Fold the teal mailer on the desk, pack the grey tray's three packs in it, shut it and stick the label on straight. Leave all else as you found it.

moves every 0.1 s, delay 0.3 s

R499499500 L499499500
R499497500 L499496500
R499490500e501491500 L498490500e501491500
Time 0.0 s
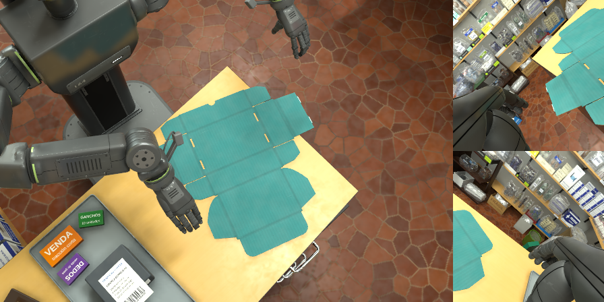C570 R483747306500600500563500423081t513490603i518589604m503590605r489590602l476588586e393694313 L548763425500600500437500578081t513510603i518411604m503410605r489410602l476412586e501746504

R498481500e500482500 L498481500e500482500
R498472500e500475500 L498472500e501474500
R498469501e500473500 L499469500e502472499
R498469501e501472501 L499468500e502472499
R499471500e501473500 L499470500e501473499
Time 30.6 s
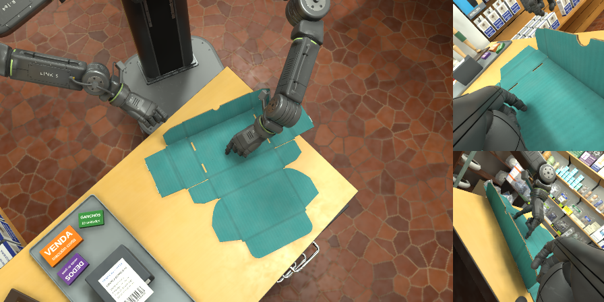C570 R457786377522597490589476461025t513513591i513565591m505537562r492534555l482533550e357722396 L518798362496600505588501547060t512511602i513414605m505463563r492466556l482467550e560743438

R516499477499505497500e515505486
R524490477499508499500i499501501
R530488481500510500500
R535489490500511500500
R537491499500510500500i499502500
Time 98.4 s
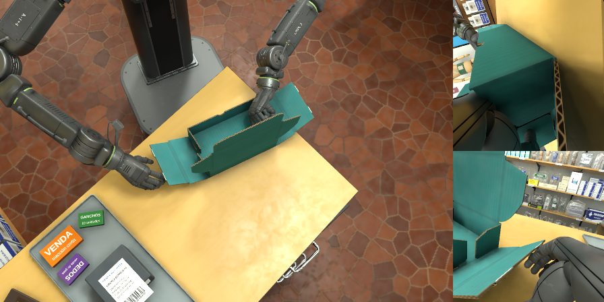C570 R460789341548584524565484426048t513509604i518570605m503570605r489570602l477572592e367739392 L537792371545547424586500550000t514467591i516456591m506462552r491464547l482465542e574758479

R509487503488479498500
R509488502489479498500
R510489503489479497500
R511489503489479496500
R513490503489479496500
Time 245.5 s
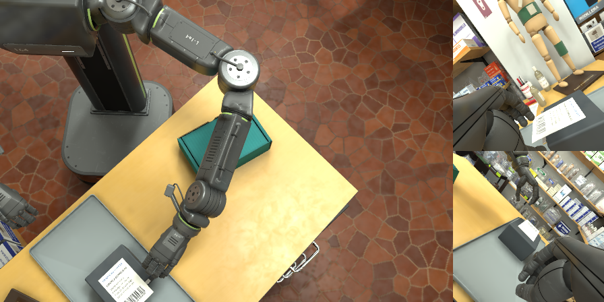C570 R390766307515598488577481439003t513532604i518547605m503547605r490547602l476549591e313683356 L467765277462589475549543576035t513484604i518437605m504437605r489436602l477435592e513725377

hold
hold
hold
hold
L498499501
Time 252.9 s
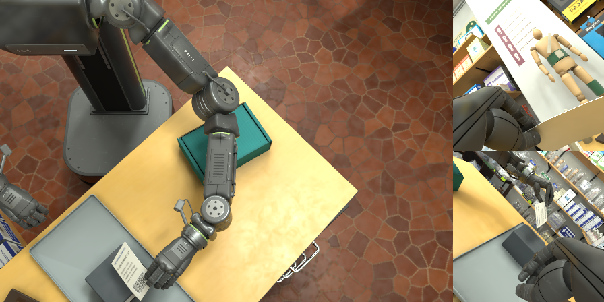C570 R398766307516598489581481444003t513532604i518547605m503547605r490547602l476549591e317683353 L467754269441558444532581549000t513467604i518459605m503455605r489462602l477460592e500752376

B496506570
B496506574
Lm500503498 B496506577
B496506577
B496506575
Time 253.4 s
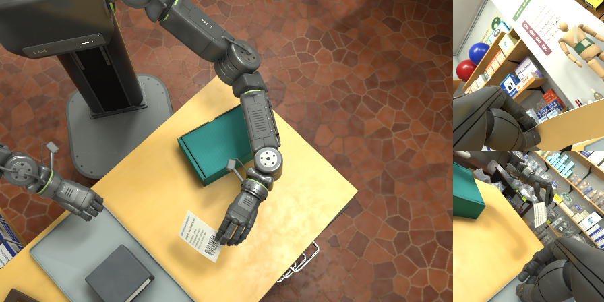C570 R432766313518598494592481465003t513532604i518547605m503547605r490547602l476549591e341683339 L508754293456558431519581556000t513467604i518459605m503455605r489462602l477460592e514752402

B496506572
B496505568
B497505561
B497504553
B498504544
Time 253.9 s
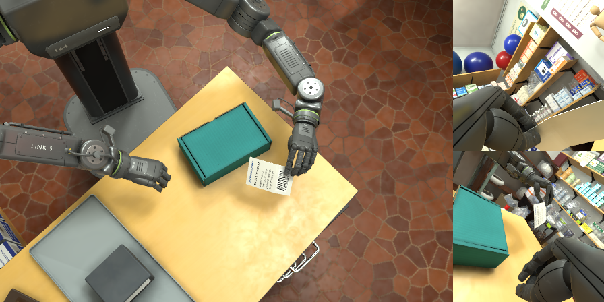C570 R465766329519598498598481490003t513532604i518547605m503547605r490547602l476549591e374683330 L544754329475558422504581559000t513467604i518459605m503456604r489462602l477460592e521752440

B498503534
B499502523
B499501512
hold
hold
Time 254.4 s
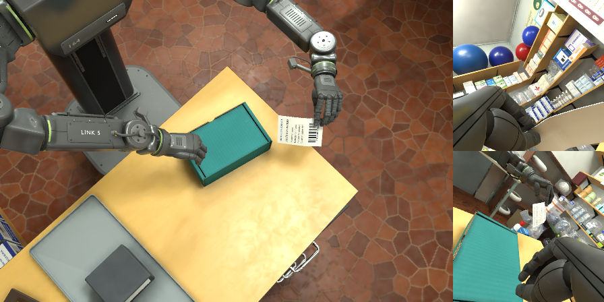C570 R487766347519598502598481509003t513532604i518547605m503547605r490547602l476549591e396683329 L565754362491558419492581558000t513467604i518459605m503456604r489462602l477460592e520752465

hold
hold
L495499501500499500500
L477502502500493500500
L456505503499486499500
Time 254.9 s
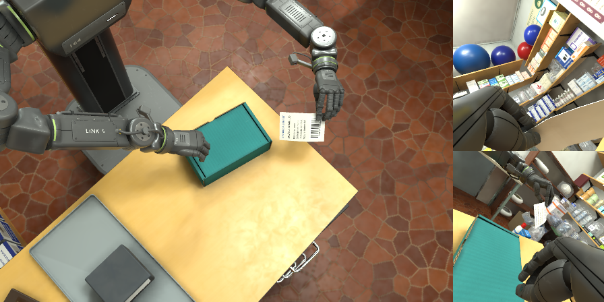C570 R488766348519598502598481511003t513532604i518547605m503547605r490547602l476549591e399683329 L565754364492558419492581558000t513467604i518459605m503456604r489462602l477460592e520752468

L440506504499481499500
L432505505498480499500
L431505505497480500500e505473532
L432507506497479500500e504482516
L433509506498478500500
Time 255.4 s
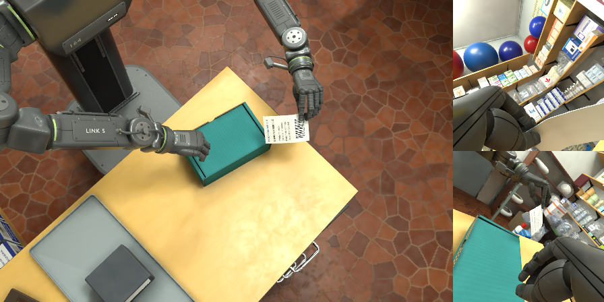C570 R488766348519598502598481511003t513532604i518547605m503547605r490547602l476549591e399683329 L552756365506558419483581556000t513467604i518459605m503456604r489462602l477460592e517754480

L435511506499479500500
L440514505500481500500
L448518504500483500500
L464524502500488500500
L480527501
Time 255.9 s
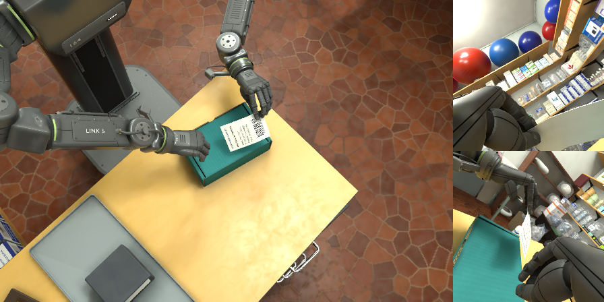C570 R488766348519598502598481511003t513532604i518547605m503547605r490547602l476549591e399683329 L524760368532555422467583545000t513467604i518459605m503456604r489462602l477460592e518749487

L492522501
hold
hold
hold
hold
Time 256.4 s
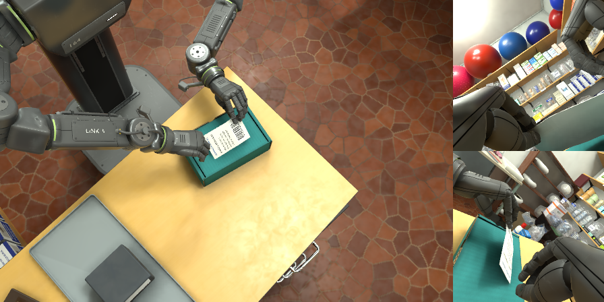C570 R488766348519598502598481511003t513532604i518547605m503547605r490547602l476549591e399683329 L513770369541555427462583541000t513467604i518459605m503456604r489462602l477460592e512761482

hold
hold
L500499500
hold
L500499500
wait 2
L499503501500503500500t502493498i499504498
L498507503500506500500
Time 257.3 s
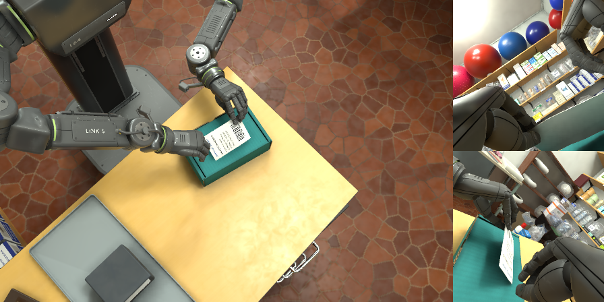C570 R488766348519598502598481511003t513532604i518547605m503547605r490547602l476549591e399683329 L513770369541555427462583541000t513467604i518459605m503456604r489462602l477460592e511762482

L497512505500506500500t502494499i500504499
L496514507500504500500i500503499
L495515507t501494498i500502499
L495514507i499504498m500502499
L495513506
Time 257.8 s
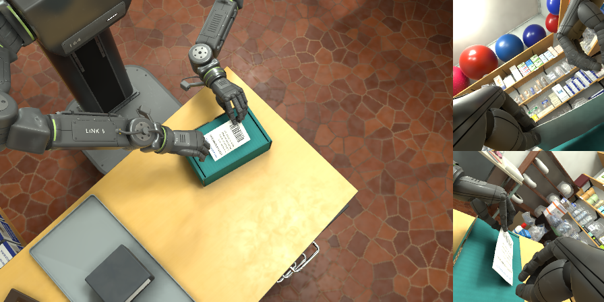C570 R488766348519598502598481511003t513532604i518547605m503547605r490547602l476549591e399683329 L513773370537555425464583543000t513467604i518459605m503456604r489462602l477460592e512761484

L496511504
L497508503
Li500505499
Lt501496499
hold
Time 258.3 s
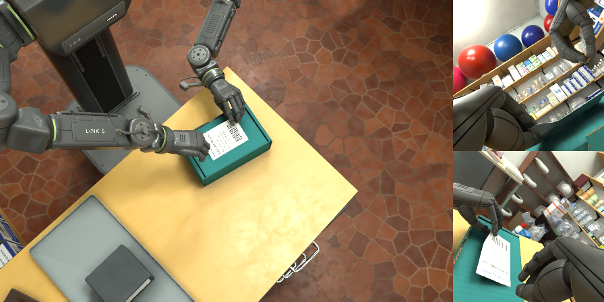C570 R488766348519598502598481511003t513532604i518547605m503547605r490547602l476549591e399683329 L511779372537555425464583543000t513467604i517458605m503456604r489462602l477460592e510762487

hold
R507505508502507503500
R515510517504514505500
R521514523506519507500
R522516524506520507500
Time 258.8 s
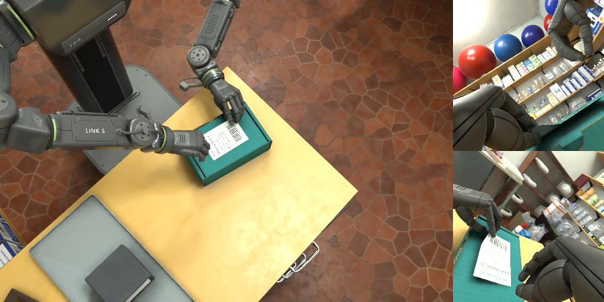C570 R488766348519598502598481510003t513532604i518547605m503547605r490547602l476549591e399683329 L511780373537555425464583543000t513467604i518458605m503456604r489462602l477460592e510762487

R518523520505517506500e530523507
R512527515503512505500e523529502 L499499500
R506522508502507503500e514524499
Re507514499
hold
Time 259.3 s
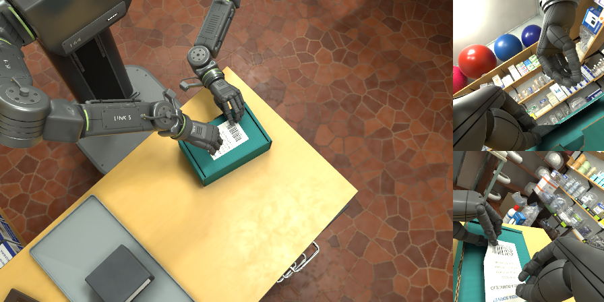C570 R496774356510599507598491484003t513532604i518547605m503547605r490547602l476549591e411687333 L511780373537555425464583543000t513467604i518458605m503456604r489462602l477460592e510762487

hold
hold
hold
hold
hold
hold
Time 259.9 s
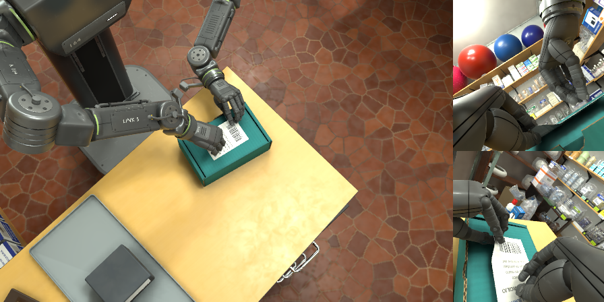C570 R498778358508599507598493480003t513532604i518547605m503547605r490547602l476549591e415693333 L511780373537555425464583543000t513467604i518458605m503456604r489462602l477460592e510762487

hold
R498503500
R498507500
R498509500 Lt500495498m500501500
R499509500
R499508500
R499507500
hold
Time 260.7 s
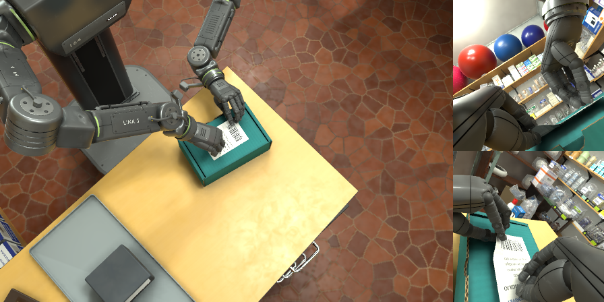C570 R498780358508599507598493480003t513532604i518547605m503547605r490547602l476549591e415695332 L511780373537555425464583543000t513467604i518458605m503456604r489462602l477460592e510762487

Rm500501501
R499505500500500500500t500505498i500498499m500499500
Rt501509497i500496499m500498500
Rt501511496i500495498
Rm500499500
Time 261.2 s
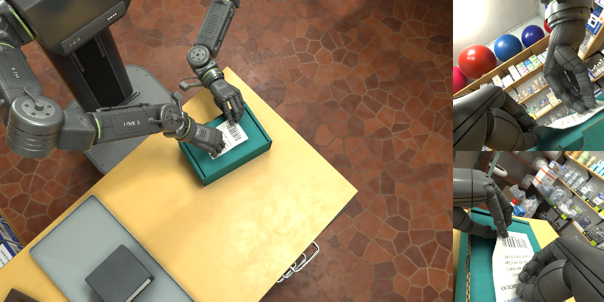C570 R498781358509599507598493480002t513532604i518547605m503547604r490547602l476549591e415697332 L511779373537555425464583543000t513467604i518458605m503456605r489462602l477460592e510762487

Lt500497499i500502499
Lt499500500i500501500m500499500
L499498500t500501500i500499500r500499500l500499500
Lt500502500i500498500m500498500r500498500l500498500
Lt500503500i500497500m500497500r500497500l500497500
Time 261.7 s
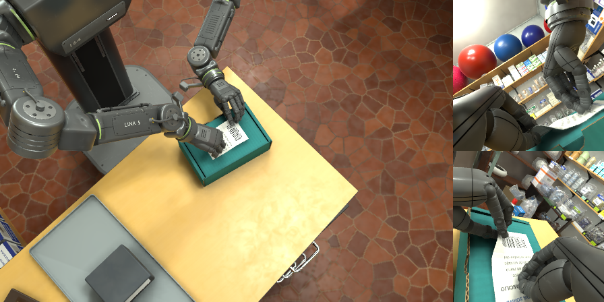C570 R498781358509599507598493480000t513538602i518545604m503546603r490546602l476549591e415697332 L511780373537555425464583543000t513467604i518458605m503456605r489462602l477460592e510762487

Rt500497501i499500500m500501501 Lt500503500i500496500m500497500r500496500l500496500
Lt500508500i500490500m500493500r500491500l500489500
Lt500509500r500489500l500489500
Rt501501500i500499500 Lt500509500m500495501r500492500l500492500
Rt501505498i500497499m500500501 L499500500t500507500r500493500l500494500
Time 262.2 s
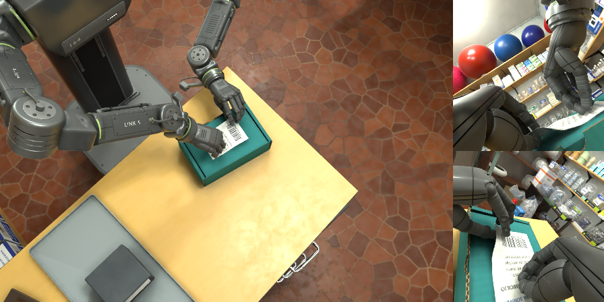C570 R498782358509599507598493480000t513538602i518545604m503546603r490546602l476549591e415697332 L511779373537555425464583543003t513470604i518456605m503454605r489460602l477458592e510762487

Rt501507498i500496499m500499501 Lt500506500l500497500
L499499501
Rt501505498 L498498501t499506501
Rt500493502i500501500m500501501 L498497502
Ri500501501m500501502r499502500 L496498505t499505502
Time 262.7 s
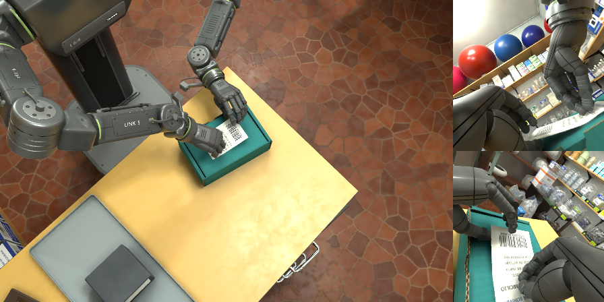C570 R498782358509599507598493480000t513537602i517546605m504546603r490546602l476549591e415697332 L511779372537555425464583543017t513476603i518447605m503447605r489448602l477446592e510762487

L493498510
Rt500495502m500502503 L490498515
Rt500495502i500502500 L489498518t500502501
Rt500495502m500503503 L496494521t500501500
Rt500494502 L510487524t500499500
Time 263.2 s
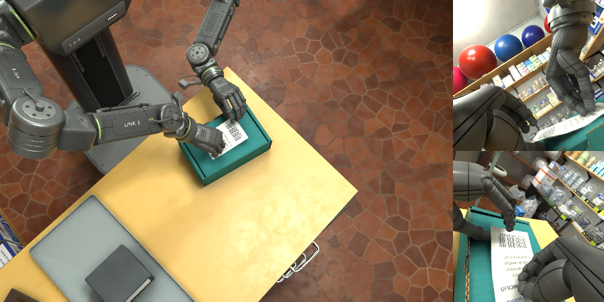C570 R498781358509599507598492480000t513535603i517546605m504545604r489547602l476549591e415697332 L510778374537555425464583543021t513480605i518446605m503447606r489446602l477444592e510761488

Rm499504503 L523480527
Rt500493502 L531475528t500496500
Ri500499500m499505503 L535474528t500495499
Rt500493501 L536474527
Rt500493501m500506503 L529478522
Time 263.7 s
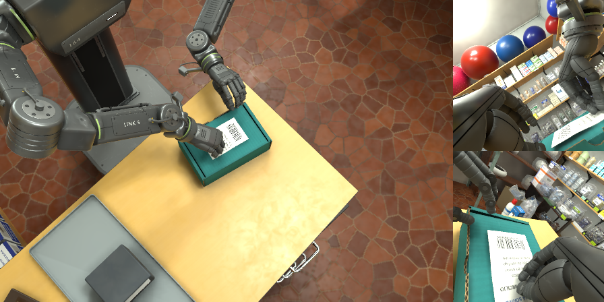C570 R498781358509599507598493480000t513534604i517547605m504545604r489548602l476549591e415697332 L512775384537555425464583543021t512480605i518446605m503447606r489446602l477444592e511754497

Rt500492501 L517486513
hold
Rm500507503 L502498501
Rt500494502 L500499500
Rm500507504
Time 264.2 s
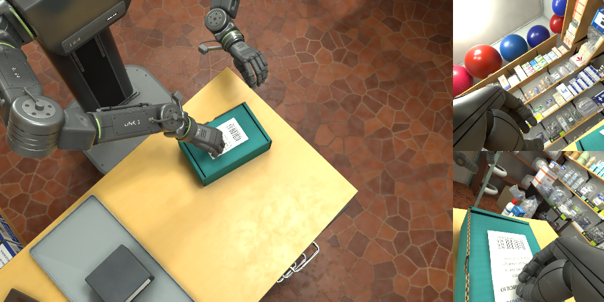C570 R498781358509599507598493480001t513532604i517547605m503545605r489548602l476549591e415697332 L525766394536555425464583543016t513475604i518446605m503447606r489446602l477444592e514736507

R499504501m499507504
R501498502m499507504
R504493504e501502500
R511494509m500508503e505509501
R515498512t500502499e509516502
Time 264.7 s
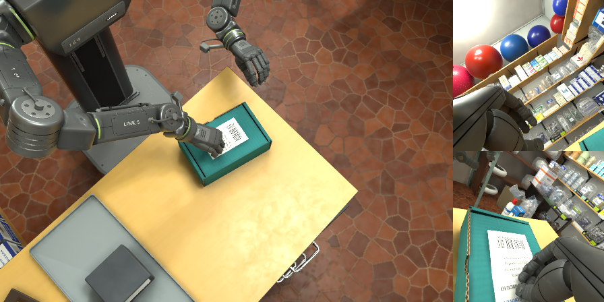C570 R498781358509599507598493480002t513532604i517547605m504546605r489548602l476549591e415697332 L526765394537555425464583543016t513475604i518446605m503447606r489446602l477444592e514735507

R512505511t500505499m500497498e509520501
R507508507m500494497e505520499
R504502504e502515498
R505495504m501496499e502507500
R511494508e508509504
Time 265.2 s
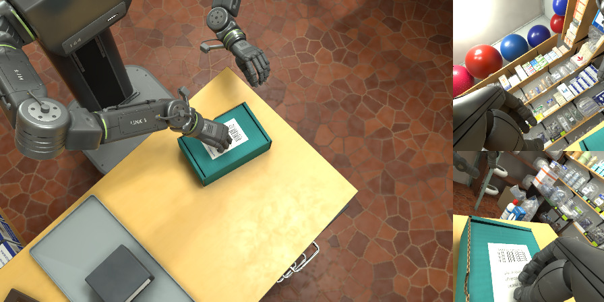C570 R502780361508599507598493480009t513528605i517547605m503552608r489548602l476549591e417700333 L526765394537555425464583543016t513475604i518446605m503447606r489446602l477444592e514735507

R516498511m500499500e511514506
R513505510m500501500e510517505
R507508505
R504501503
R505494503
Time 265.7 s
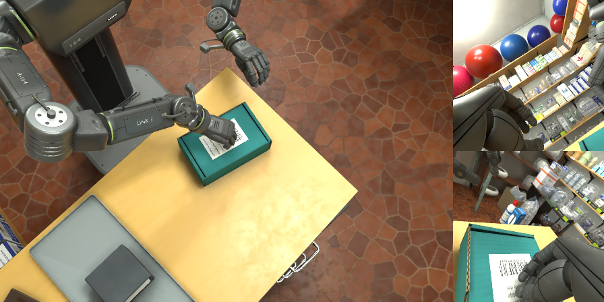C570 R506780363508599507598493480003t513531605i517547605m504546605r489548602l476549591e420705333 L526765394537555425464583543016t513475604i518446605m503447606r489446602l477444592e514735507

R511494508t500501499
R516497511
R513504510
R507507505
R501495501
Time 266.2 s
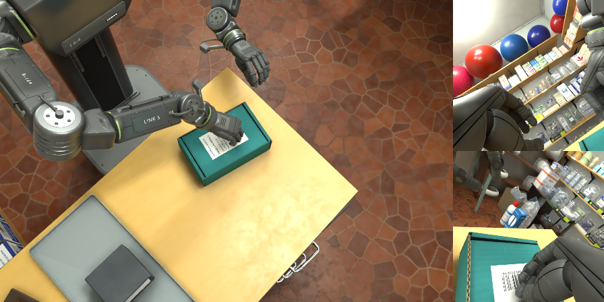C570 R511780366508599507598493480003t513531605i517547605m504547605r489548602l476549591e422708335 L526765394537555425464583543016t513475604i518446605m503447606r489446602l477444592e514735507

R498481499e498487500
R498480499e498486500
Re499489501
hold
hold
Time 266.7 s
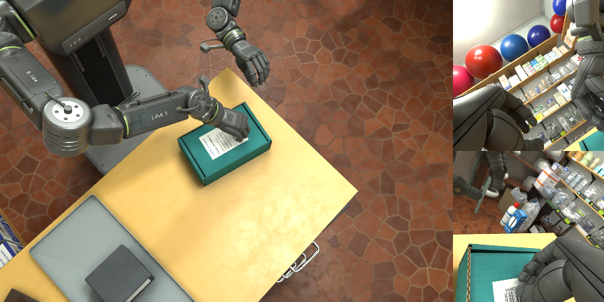C570 R514779368509599507598493480003t512532604i517547605m504547605r489548602l476549591e425708337 L526765394537555425464583543016t513475604i518446605m503447606r489446602l477444592e514735507

hold
R487487496499500499500t500496500i500504500m500504500r501503500l500504500 Lt500503500i500497500m500496500r500497500l500497500
R474477491498499498500t500491500i500510500m500509500r501509500l500508500 Lt500508500i500491500m500491500r500491500l500491500
R459474484497498498500t500486500i500515500m500514500r500514500l500514500 Lt500513500i500486500m500486500r500489500l500487500
R449479480497498497500t500483500i500517500m500515500r500517500l499515501 Lr500489500l500489500
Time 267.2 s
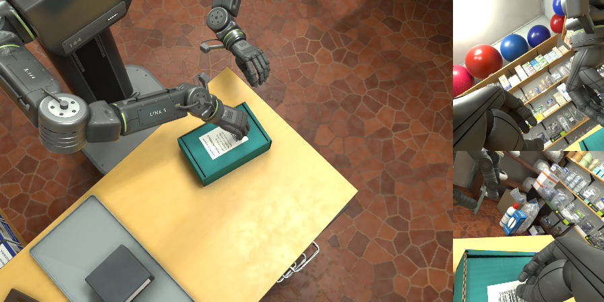C570 R514776368509599507598493480003t512532604i517547605m504547605r489548602l476549591e425705337 L526765394537555425464583543016t513475604i518446605m503447606r489446602l477444592e514735507

R443483478497497497500i500513500m500513500r500511500l500513500e447486473
R441485477497497497500t500492500i500507500r500507500e442487475
R440486477497497498500l501503500e440490479
R440486478496497498500l501501500e436491482
R440486477496497498500e434494487
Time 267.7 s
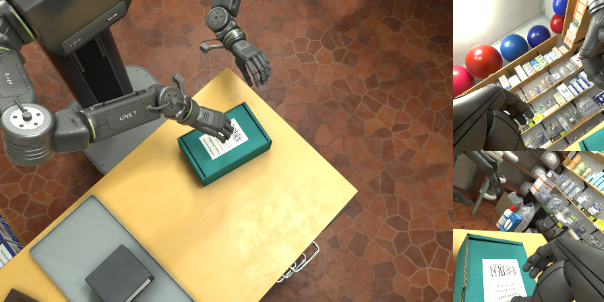C570 R498767362513599504598488482037t512515604i518565605m504564605r490565602l476566592e409699328 L526765394537555425464583543043t513488604i518433605m503433606r489433602l477431592e514735507

R443487479497498498500e435495492
R459491485498498498500e451497496
R478496493
hold
hold
